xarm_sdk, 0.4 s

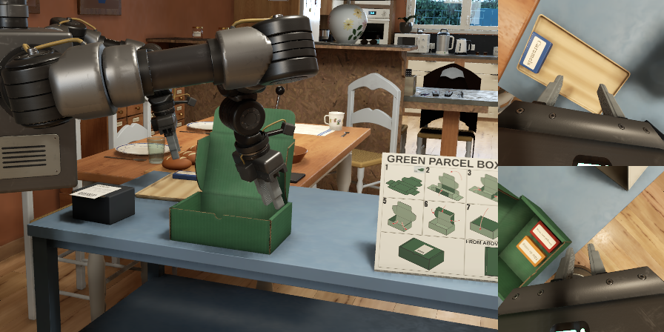R 542 -118 940, 41 11 -91, 25 -97 0, 26. L 538 529 921, 27 -1 -96, -36 -93 -9, 65. Base. Camera -59 -1321 1314, 40 89 -22, 91 -41 2
right.set_servo_cartesian([542.4, -117.9, 940.1, -179.7, -24.9, 14.2])
right.set_gripper_position(199)
left.set_servo_cartesian([538.2, 528.9, 920.9, -174.8, -14.7, -22.2])
left.set_gripper_position(503)
base.move(0.0, 0.0, 0.0)

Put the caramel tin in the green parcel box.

right.set_servo_cartesian([543.0, -118.3, 939.7, -179.7, -24.8, 14.2])
left.set_servo_cartesian([602.7, 622.8, 917.1, -172.6, -15.0, -38.0])
base.move(0.1, 0.0, 0.0)
